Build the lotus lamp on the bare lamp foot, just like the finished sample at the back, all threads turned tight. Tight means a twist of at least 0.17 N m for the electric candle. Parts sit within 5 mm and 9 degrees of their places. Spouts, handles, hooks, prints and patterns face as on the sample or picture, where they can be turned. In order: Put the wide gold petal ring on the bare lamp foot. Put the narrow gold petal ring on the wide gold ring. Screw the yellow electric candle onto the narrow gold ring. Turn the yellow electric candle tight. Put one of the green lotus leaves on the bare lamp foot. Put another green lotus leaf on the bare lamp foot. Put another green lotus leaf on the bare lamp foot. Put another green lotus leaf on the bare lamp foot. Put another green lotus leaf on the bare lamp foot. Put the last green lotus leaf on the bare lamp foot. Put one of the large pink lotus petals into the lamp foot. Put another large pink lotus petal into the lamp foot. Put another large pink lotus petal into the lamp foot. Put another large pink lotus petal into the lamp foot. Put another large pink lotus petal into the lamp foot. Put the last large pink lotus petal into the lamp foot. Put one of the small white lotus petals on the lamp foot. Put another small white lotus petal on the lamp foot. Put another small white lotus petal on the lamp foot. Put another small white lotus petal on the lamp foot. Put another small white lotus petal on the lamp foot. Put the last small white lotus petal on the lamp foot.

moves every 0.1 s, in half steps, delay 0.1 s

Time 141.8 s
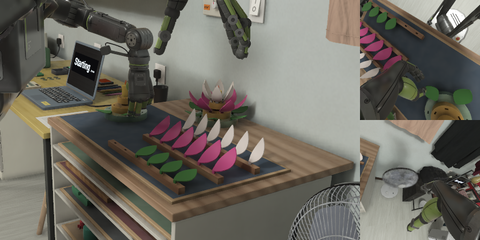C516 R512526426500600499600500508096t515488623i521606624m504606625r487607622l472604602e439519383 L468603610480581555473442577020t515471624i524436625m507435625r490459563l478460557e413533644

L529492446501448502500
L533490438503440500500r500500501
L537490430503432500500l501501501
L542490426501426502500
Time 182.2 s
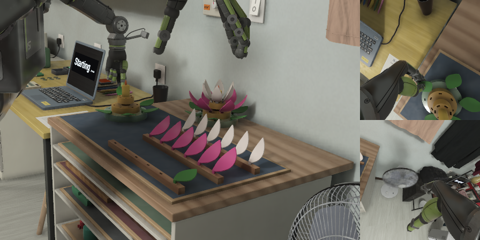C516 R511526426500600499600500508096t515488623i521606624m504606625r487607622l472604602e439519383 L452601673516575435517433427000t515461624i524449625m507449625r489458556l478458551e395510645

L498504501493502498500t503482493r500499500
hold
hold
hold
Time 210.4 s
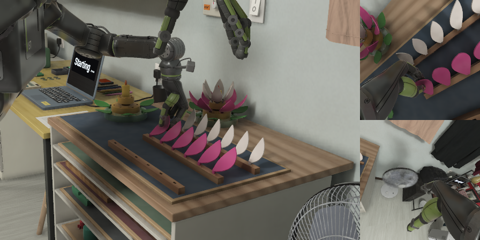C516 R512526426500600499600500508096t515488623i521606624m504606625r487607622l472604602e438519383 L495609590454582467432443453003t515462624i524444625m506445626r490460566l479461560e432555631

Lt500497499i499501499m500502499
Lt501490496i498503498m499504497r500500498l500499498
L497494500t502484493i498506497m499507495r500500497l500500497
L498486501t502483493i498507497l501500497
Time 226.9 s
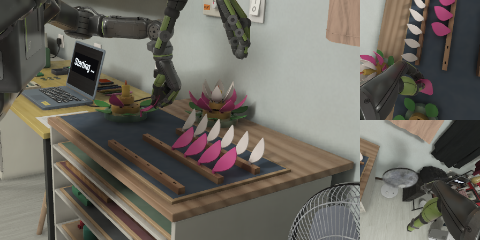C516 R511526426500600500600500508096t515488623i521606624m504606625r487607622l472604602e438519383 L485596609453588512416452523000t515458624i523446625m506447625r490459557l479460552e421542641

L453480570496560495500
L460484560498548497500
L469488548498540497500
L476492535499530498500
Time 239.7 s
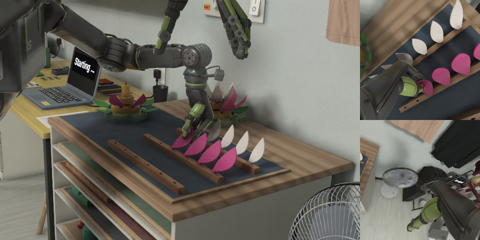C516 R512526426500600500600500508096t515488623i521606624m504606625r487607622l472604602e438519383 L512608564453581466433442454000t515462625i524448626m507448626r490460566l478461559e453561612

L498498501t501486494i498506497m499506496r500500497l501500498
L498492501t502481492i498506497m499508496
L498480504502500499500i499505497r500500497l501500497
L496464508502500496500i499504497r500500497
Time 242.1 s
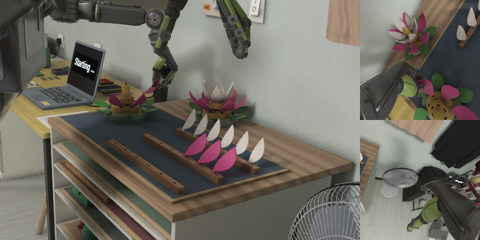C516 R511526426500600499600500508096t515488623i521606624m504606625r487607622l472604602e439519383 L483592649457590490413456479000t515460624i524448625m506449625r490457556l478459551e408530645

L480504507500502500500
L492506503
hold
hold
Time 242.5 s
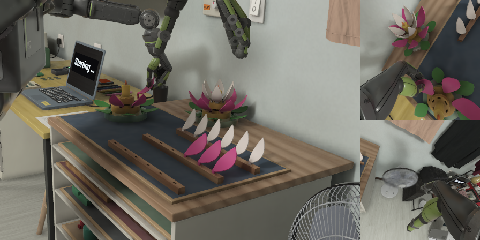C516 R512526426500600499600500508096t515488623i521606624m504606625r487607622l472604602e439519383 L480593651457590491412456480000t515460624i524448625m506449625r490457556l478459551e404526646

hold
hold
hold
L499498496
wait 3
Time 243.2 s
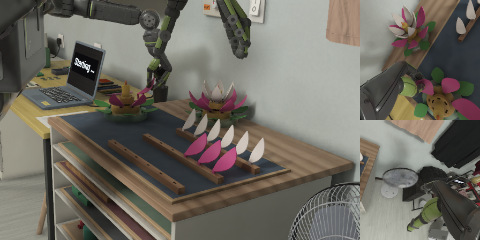C516 R512526426500600499600500508096t515488623i521606624m504606625r487607622l472604602e439519383 L480594650457590491412456480000t515460624i524448625m506449625r490457556l478459551e405526646

L498502497504504495500
L499506496506510491500
L498506497507510492500
L498504497505506494500
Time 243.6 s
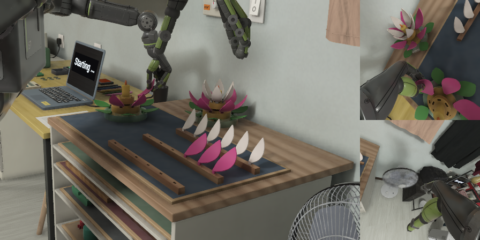C516 R512526426500600499600500508096t515488623i521606624m504606625r487607622l472604602e439519383 L480595650460592495410460483000t515460624i524448625m506449625r490457556l478459551e403525646

hold
hold
L498498501500502500500
hold
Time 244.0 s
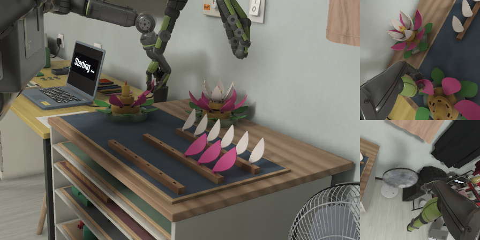C516 R512526426500600499600500508096t515488623i521606624m504606625r487607622l472604602e439519383 L480596650462592497409462484000t515460624i524448625m506449625r490457556l478459551e402523646

L499498498
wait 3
L496500498
L494502499
L494502499
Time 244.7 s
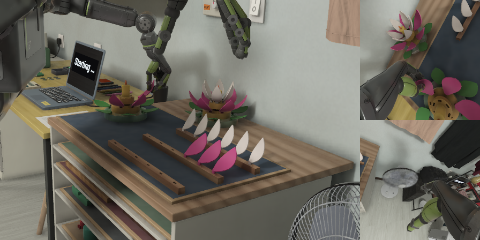C516 R512526426500600499600500508096t515488623i521606624m504606625r487607622l472604602e439519383 L480596650462592497409462485000t515460624i524448625m506449625r490457556l478459551e402524646

L494502499
L494504499
L496506501502498499500
L497506502
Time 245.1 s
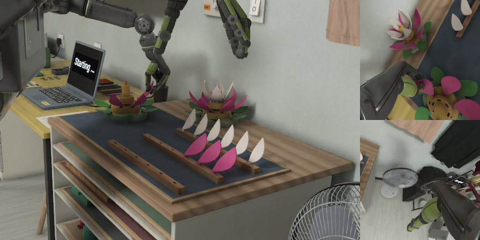C516 R512526426500600499600500508096t515488623i521606624m504606625r487607622l472604602e439519383 L479597650462592497409462485000t515460624i524448625m506449625r490457556l478459551e402523646

L497506502500500497500
L497506500500498493500
L496504498500496487500
L496504498
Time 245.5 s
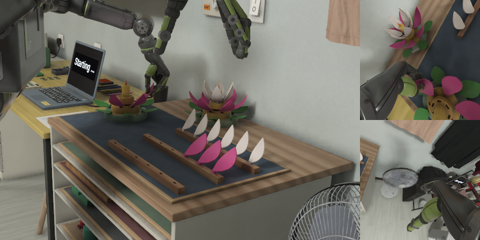C516 R512526426500600499600500508096t515488623i521606624m504606625r487607622l472604602e439519383 L479599650465593497408465483000t515460624i524448625m506449625r490457556l478459551e401522646

Li497508497m500508495
hold
hold
hold
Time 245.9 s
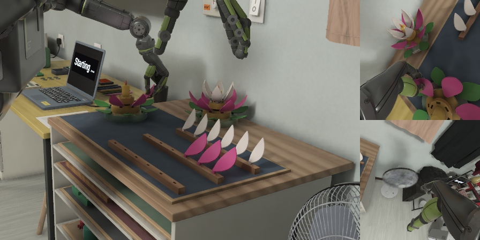C516 R512526426500600499600500508096t515488623i521606624m504606625r487607622l472604602e439519383 L479599650468595497407468482000t515459623i524448625m507448625r490457556l478459551e400520646

L492502499504496482500t502476489i497513494m498513493r500500501
L488504497506492465500t504465480i495520490m497519489
L486504495504492469500t505464479m497519488
L492506496502492479500m497520487
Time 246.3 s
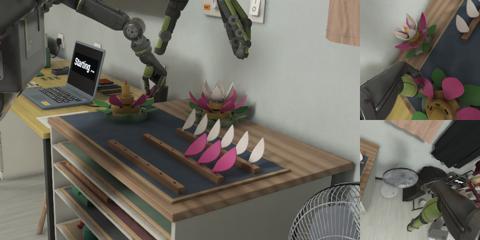C516 R512526426500600499600500508096t515488623i521606624m504606625r487607622l472604602e439519383 L479600650481598499404481479000t515458623i524448625m507448625r490457556l478459551e397513646

L496510498500490483500m497521486r500500499
L496512498498492487500t506466480
L499514498498494491500
L500516500499494496500
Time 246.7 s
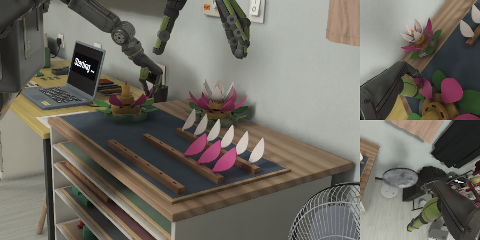C516 R511526426500600500600500508096t515488623i521606624m504606625r487607622l472604602e439519383 L478600650493600499404493473000t513458623i524449625m507447625r490457556l478459551e395508645

L502516499
L502516499
L500518500
L500518500
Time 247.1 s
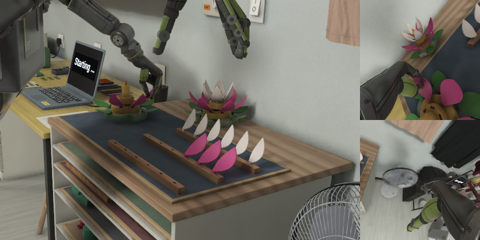C516 R511526426500600500600500508096t515488623i521606624m504606625r487607622l472604602e439519383 L479602649494600499404494471000t513458623i524448625m507447626r490457556l478459551e395509645

hold
L498518501t508465480m498521488
hold
hold
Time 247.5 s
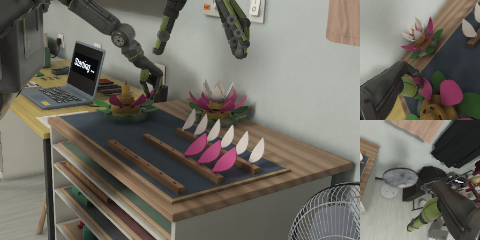C516 R511526426500600500600500508096t515488623i521606624m504606625r487607622l472604602e439519383 L479602649494600499404494471000t513458623i524448625m506447626r490457556l478459551e395510645

L498514501t504481492i497511496m499511494
L498512501t501500500i500501500m501500500
L498506501t500502500i500498500m501498500
L497500500t500504500i500497499m501496499
L497498500t501511501i500489500m500490499r500501502l500501501
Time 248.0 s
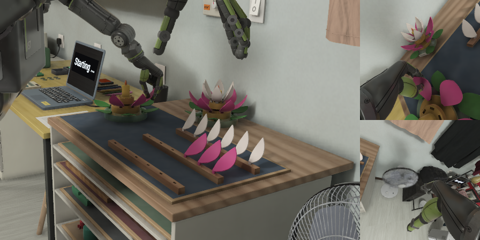C516 R511526426500600499600500508096t515488623i521606624m504606625r487607622l472604602e439519383 L479602649494600498404494471000t513459623i524444626m507444627r490457556l478459551e395509645

L501494502500500500500t502514501i500488499m499490498r500503503l501503503
L505490504498502507500t502511501i500493499m500494499r500502506l501502505
L510488503495504516500t501503501i500499500m500499500r500501504l500501503
L514488505493506528500l500500502
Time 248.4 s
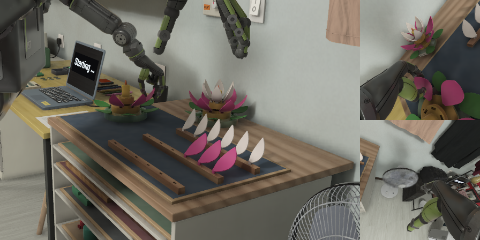C516 R511526426500600499600500508096t515488623i521606624m504606625r487607622l472604602e439519383 L479601650490599497405490472023t514472624i524434625m506435625r490460561l479461555e395510645

L516484505491506534500i500501500r500500502l500500502
L521478502489506538500
L524474495489504538500r500500502l501500502e564590495
L526474481492500533500r500500502l501500502
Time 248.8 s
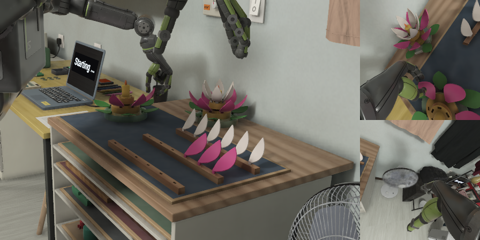C516 R511526426500600499600500508096t515488623i521606624m504606625r487607622l472604602e439519383 L483597650464593490410463478021t515471624i524435625m506435625r490460563l478461557e402524646

L528474467495498526500r500500502
L526482451498496517500r500500502
L525490436500494507500l500500501
L530496423501490502500
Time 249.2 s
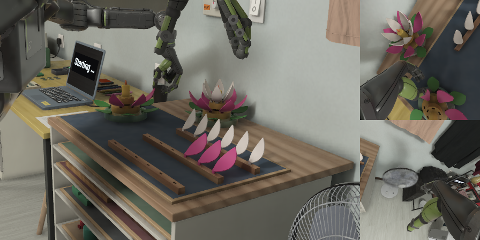C516 R512526426500600499600500508096t515488623i521606624m504606625r487607622l472604602e439519383 L489593641450585486418448478021t515471624i524435625m506435625r490460565l479461559e416536643

L536498411500490500500
L542498399500490503500
L546498391500488503500
L548498387498486501500
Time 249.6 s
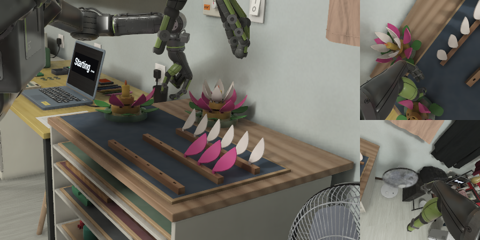C516 R511526426500600499600500508096t515488623i521606624m504606625r487607622l472604602e439519383 L497593620450584482421446471021t515471624i524435625m506435625r490460566l479461560e426543639

L548496387498486501500
L546496388500488503500
L546498388500488503500e575518444
L544498389498488501500
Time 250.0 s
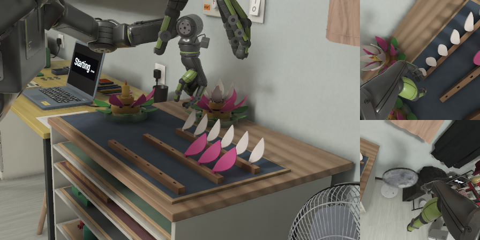C516 R512526426500600499600500508096t515488623i521606624m504606625r487607622l472604602e439519383 L508592595450583476425445464021t515471624i524435625m506435625r490460566l479461560e442550629

L546496391498488501500
L543498398498488501500
L539498408498490501500
L531498422500492500500
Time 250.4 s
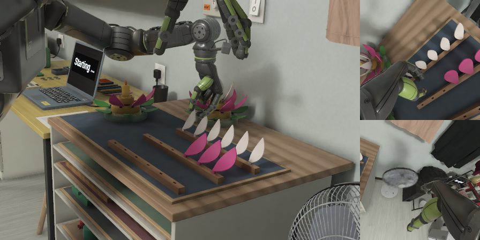C516 R512526426500600499600500508096t515488623i521606624m504606625r487607622l472604602e439519383 L520592568451582471430443457021t515471624i524435625m506435625r490460566l479461560e460553611

L526496435500492500500
L521498452499494498500
L514500462497496500500
L508506477498496501500
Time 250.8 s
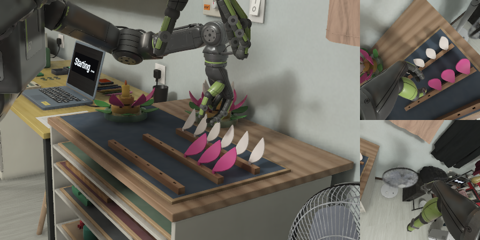C516 R512526426500600500600500508096t515488623i521606624m504606625r487607622l472604602e438519383 L524592557452582468432443454021t515471624i524435625m506435625r490460566l479461560e465553602

L504508489
L500508497
L498506501
hold
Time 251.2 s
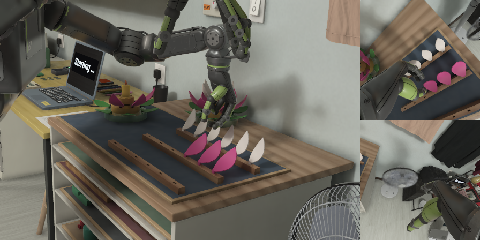C516 R512526426500600500600500508096t515488623i521606624m504606625r487607622l472604602e439519383 L526594554452582468433442453021t515471624i524435625m506435625r490460566l479461560e467554599

L498500501
hold
hold
L497498502
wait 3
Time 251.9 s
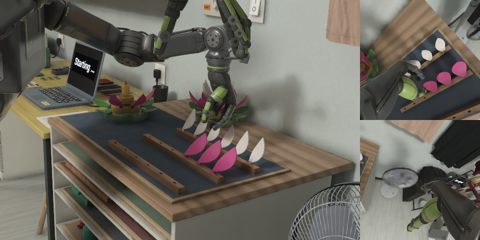C516 R512526426500600500600500508096t515488623i521606624m504606625r487607622l472604602e438519383 L526594554452582468433442454021t515471624i524435625m506435625r490460566l479461560e467554599

L497498502
L496498505
hold
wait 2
L496508501
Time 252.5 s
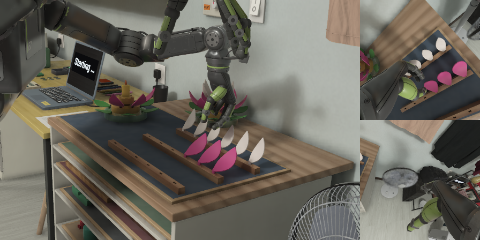C516 R512526426500600500600500508096t515488623i521606624m504606625r487607622l472604602e438519383 L525594555452582467433442454021t515471624i524435625m506435625r490460566l479461560e466554599

L494518499499500498500
L492530499500498497500
L488538497499498496500
L485538494
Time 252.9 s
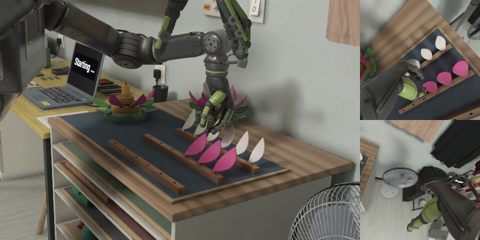C516 R512526426500600500600500508096t515488623i521606624m504606625r487607622l472604602e438519383 L525598554453582467432443453021t515471624i524435625m506435625r490460566l479461560e465556600

L485532494
L485526494
L487520492
L488514494
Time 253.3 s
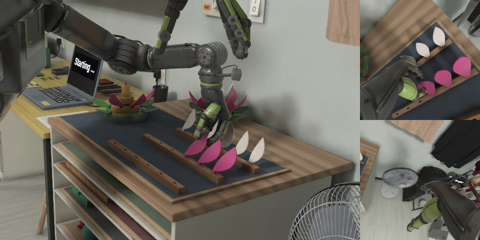C516 R512526426500600500600500508096t515488623i521606624m504606625r487607622l472604602e438519383 L522606553454583467432444453021t515471624i524435625m506435625r490460566l479461560e462560600

L492508496
hold
hold
hold
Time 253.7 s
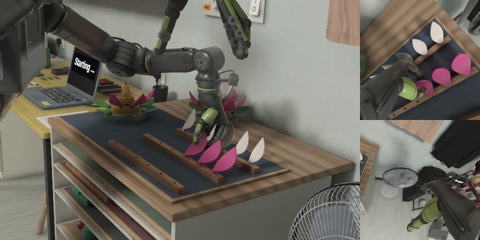C516 R512526426500600500600500508096t515488623i521606624m504606625r487607622l472604602e439519383 L521609551454583467432444453021t515471624i524435625m506435625r490460566l479461560e461562600

Lt500495500i500504500m500505500
hold
Lt500495500i500504500m500505500
L497498502498500501500t500495500i500505500m500505500
Lt500495500m500505500
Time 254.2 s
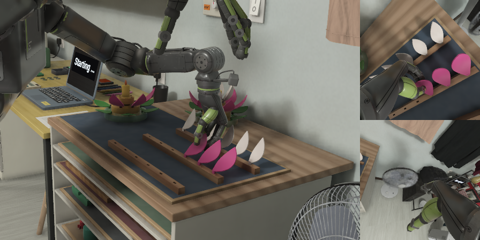C516 R512526426500600500600500508096t515488623i521606624m504606625r487607622l472604602e439519383 L520609551454582467432443453011t515466624i524440625m506441625r490460566l479461560e461562600

Lt500495500i500505500m500505500
Lt500495500i500505500m500505500
L498498501500500503500t500495500i500505500m500505500
Lt500498500i499503500m500501500
